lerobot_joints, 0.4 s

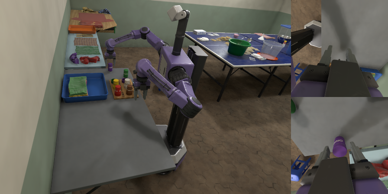R joints 124 57 39 85 -45 -84 -60, 541 -414 848, 0 0 -100, 98 18 0, 68. L joints 153 91 52 135 54 140 -87, 330 328 992, 0 0 -100, 98 18 0, 47. Torso joints 664. Base. Camera 471 1236 1632, -16 -81 -57, -99 11 11
{"right_j1.pos": 123.8, "right_j2.pos": 56.7, "right_j3.pos": 38.7, "right_j4.pos": 85.1, "right_j5.pos": -45.2, "right_j6.pos": -83.9, "right_j7.pos": -59.6, "right_grip.pos": 72, "left_j1.pos": 153.3, "left_j2.pos": 91.5, "left_j3.pos": 51.9, "left_j4.pos": 134.7, "left_j5.pos": 53.6, "left_j6.pos": 139.6, "left_j7.pos": -86.5, "left_grip.pos": 50, "t1.pos": 664.2, "forward.pos": 0.0, "left.pos": 0.0, "turn_left.pos": 0.0}

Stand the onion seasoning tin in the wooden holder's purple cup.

{"right_j1.pos": 121.3, "right_j2.pos": 57.2, "right_j3.pos": 40.0, "right_j4.pos": 84.9, "right_j5.pos": -46.9, "right_j6.pos": -82.6, "right_j7.pos": -59.8, "right_grip.pos": 72, "left_j1.pos": 153.4, "left_j2.pos": 91.5, "left_j3.pos": 52.0, "left_j4.pos": 134.7, "left_j5.pos": 53.6, "left_j6.pos": 139.7, "left_j7.pos": -86.6, "left_grip.pos": 50, "t1.pos": 664.0, "forward.pos": 0.0, "left.pos": 0.0, "turn_left.pos": 0.0}
